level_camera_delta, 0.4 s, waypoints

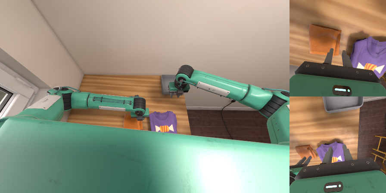R 195 637 371, -1 100 0, 100 1 3, 34. L -30 759 262, 0 100 0, 100 0 4, 30. Base. Head 6 60. Camera 857, 0 87 50, 100 0 0

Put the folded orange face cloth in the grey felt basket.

R499500500500500500500 L477486499500500500500 B500500500
